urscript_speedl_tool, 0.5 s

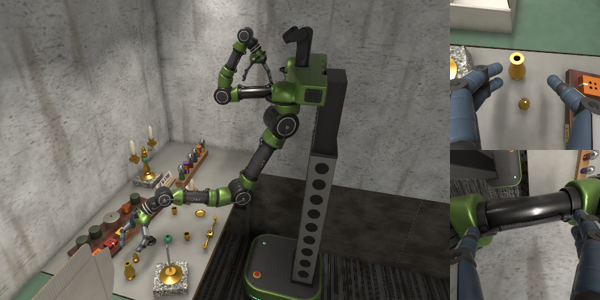R 171 465 1608, 0 100 0, -96 0 28, 126, tips 0 -75 146, 12 74 147, -12 74 147. L -391 940 877, -25 61 -75, -95 0 32, 62, tips 0 40 145, 12 -39 147, -12 -39 147. Base. Camera 1854, 0 49 87, 100 1 0

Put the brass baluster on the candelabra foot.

speedl(in_tool([0.000, 0.000, 0.000, 0.00, 0.00, 0.00]), a=5) # right
rq_move(0) # right
set_thumb([0.000, 0.000, 0.000]) # right
set_index([0.000, 0.000, 0.000]) # right
set_middle([0.000, 0.000, 0.000]) # right
speedl(in_tool([-0.039, -0.018, 0.115, 0.00, 0.00, 0.00]), a=5) # left
rq_move(128) # left
set_thumb([0.000, 0.000, 0.000]) # left
set_index([0.000, 0.000, 0.000]) # left
set_middle([0.000, 0.000, 0.000]) # left
set_base([0.000, 0.000, 0.000])
